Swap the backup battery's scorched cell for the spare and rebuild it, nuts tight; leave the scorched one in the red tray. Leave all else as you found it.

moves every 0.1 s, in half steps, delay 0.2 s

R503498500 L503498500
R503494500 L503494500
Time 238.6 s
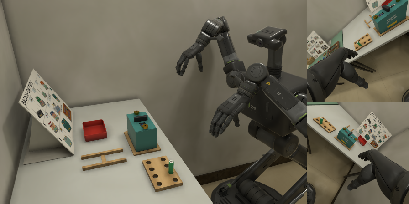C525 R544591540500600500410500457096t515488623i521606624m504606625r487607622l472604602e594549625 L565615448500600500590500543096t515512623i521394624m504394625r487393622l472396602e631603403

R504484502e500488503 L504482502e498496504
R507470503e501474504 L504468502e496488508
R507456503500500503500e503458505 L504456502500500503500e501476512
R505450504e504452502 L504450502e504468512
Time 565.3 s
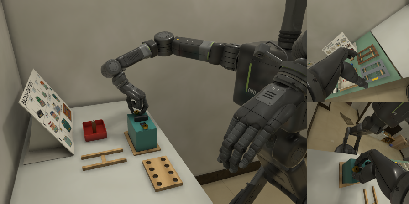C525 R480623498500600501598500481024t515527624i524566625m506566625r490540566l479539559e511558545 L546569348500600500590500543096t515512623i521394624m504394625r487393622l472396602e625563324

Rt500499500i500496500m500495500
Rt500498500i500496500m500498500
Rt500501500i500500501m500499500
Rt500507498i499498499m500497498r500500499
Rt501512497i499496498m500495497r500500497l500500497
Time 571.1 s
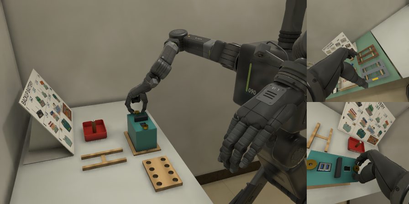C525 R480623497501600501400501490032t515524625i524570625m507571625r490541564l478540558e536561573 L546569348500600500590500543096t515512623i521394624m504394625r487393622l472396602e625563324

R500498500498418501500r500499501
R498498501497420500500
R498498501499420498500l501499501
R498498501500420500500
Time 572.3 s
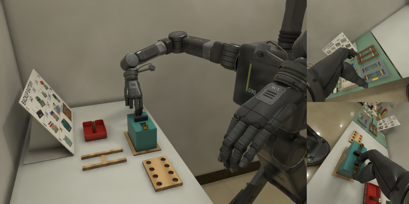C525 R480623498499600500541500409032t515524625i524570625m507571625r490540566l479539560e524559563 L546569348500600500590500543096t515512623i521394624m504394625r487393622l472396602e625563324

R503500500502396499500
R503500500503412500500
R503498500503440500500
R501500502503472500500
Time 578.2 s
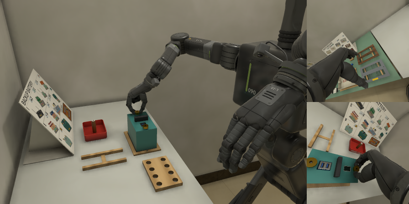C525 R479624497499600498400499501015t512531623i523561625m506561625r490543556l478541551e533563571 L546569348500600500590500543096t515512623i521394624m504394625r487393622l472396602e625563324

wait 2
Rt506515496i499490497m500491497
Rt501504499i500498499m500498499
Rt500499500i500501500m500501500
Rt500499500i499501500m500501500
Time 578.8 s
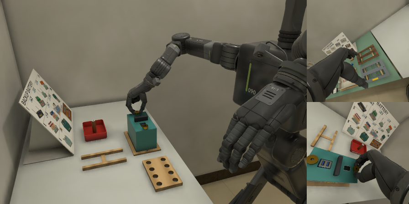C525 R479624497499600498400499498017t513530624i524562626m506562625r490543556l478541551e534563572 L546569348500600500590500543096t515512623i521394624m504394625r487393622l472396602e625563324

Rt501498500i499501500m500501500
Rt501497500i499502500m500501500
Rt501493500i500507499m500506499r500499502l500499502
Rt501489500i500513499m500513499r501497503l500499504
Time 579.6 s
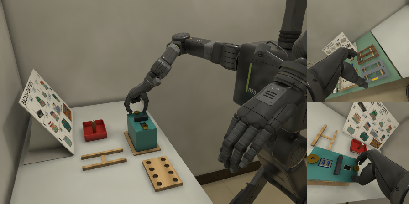C525 R480624498499600498400499498054t515513624i523582625m506582625r490540561l478540555e534563572 L546569348500600500590500543096t515512623i521394624m504394625r487393622l472396602e625563324

Rr500500502
Rr500500502
Rr500500502
Rr500500502
R502492499
R502476499
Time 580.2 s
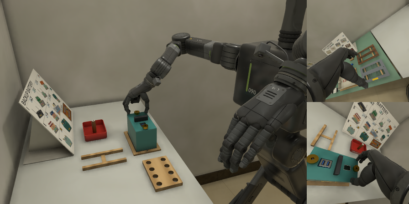C525 R480623498499600498400499498063t515508624i523586625m506585625r490540565l479539559e534563572 L546569348500600500590500543096t515512623i521394624m504394625r487393622l472396602e625563324

R503456500
R507434503500496500500
R519420506500490500500
R536418514502480499500
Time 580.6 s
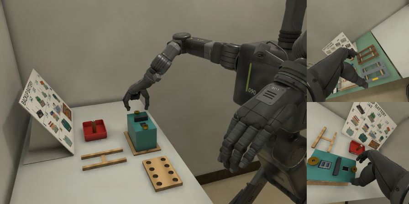C525 R480615498499600498400499497063t515508624i523586625m506585625r490540566l479539559e535562573 L546569348500600500590500543096t515512623i521394624m504394625r487393622l472396602e625563324

R551428518502470499500
R561444521502464499500
R562460523502464499500
R560468524502466499500
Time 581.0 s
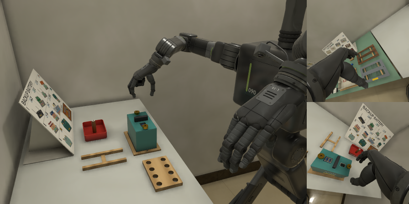C525 R490601501500600499402499478063t515508624i523586625m506585625r490540566l479539559e545563579 L546569348500600500590500543096t515512623i521394624m504394625r487393622l472396602e625563324

R555472520502468499500e555528520
R547476516502472499500
R538480512502478499500
R527484511502484499500
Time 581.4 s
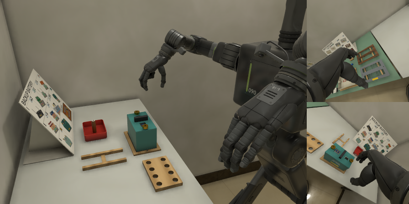C525 R501595505500600500410500457063t515508624i523586625m506585625r490540566l479539559e557568584 L546569348500600500590500543096t515512623i521394624m504394625r487393622l472396602e625563324

R518490505500488500500
R508496501
hold
hold
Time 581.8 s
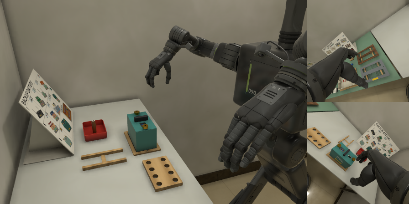C525 R505593507499600501414500449063t515508624i523586625m506585625r490540566l479539559e561570585 L546569348500600500590500543096t515512623i521394624m504394625r487393622l472396602e625563324

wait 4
R499500498
R496500498
hold
R499498498
hold
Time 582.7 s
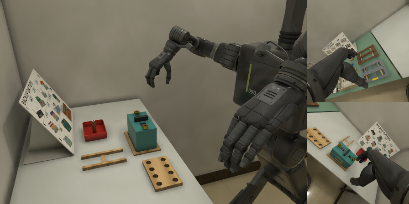C525 R505593507499600501414500449063t515508624i523586625m506585625r490540566l479539559e561570585 L546569348500600500590500543096t515512623i521394624m504394625r487393622l472396602e625563324

hold
hold
hold
hold
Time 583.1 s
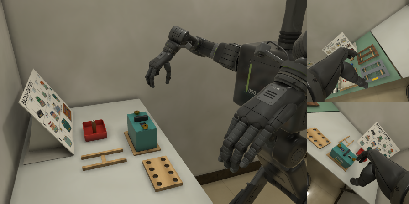C525 R505593507500600501414500449063t515508624i523586625m506585625r490540566l479539559e561570585 L546569348500600500590500543096t515512623i521394624m504394625r487393622l472396602e625563324

hold
hold
hold
hold
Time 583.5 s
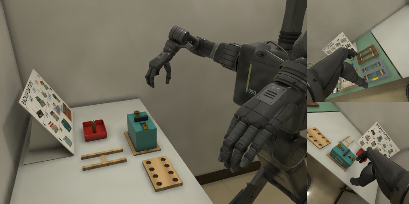C525 R505593507499600501414500449063t515508624i523586625m506585625r490540566l479539559e561570585 L546569348500600500590500543096t515512623i521394624m504394625r487393622l472396602e625563324

done
